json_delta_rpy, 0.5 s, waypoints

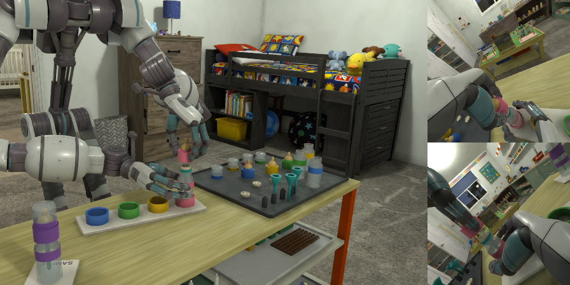R 642 21 75, 64 73 -24, 75 -66 0, 62, tips 21 17 153, 30 99 155, 6 100 155. L 649 22 177, 0 0 -100, -97 -25 0, 38, tips 22 -28 153, 30 -86 155, 5 -87 154. Base. Camera 1442 -705 509, -66 70 -27, 72 69 4

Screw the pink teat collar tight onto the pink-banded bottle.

{"right": {"position": {"x": -0.2, "y": 0.0, "z": -0.4}, "grip": 0.38, "thumb": {"thumb_x": 0.1, "thumb_y": 7.3, "thumb_z": 0.0}, "index": {"index_x": 0.0, "index_y": -11.1, "index_z": 0.0}, "middle": {"middle_x": 0.0, "middle_y": -10.1, "middle_z": 0.0}}, "left": {"position": {"x": -0.9, "y": 1.1, "z": -37.3}, "rotation": {"roll": 0.0, "pitch": 0.1, "yaw": -0.3}, "grip": 0.20, "thumb": {"thumb_x": 3.7, "thumb_y": -34.8, "thumb_z": -10.9}, "index": {"index_x": -0.9, "index_y": 23.7, "index_z": -7.0}, "middle": {"middle_x": 0.8, "middle_y": 12.4, "middle_z": -3.9}}, "base": {"forward": 0.0, "left": -0.1, "turn_left": 0.0}}
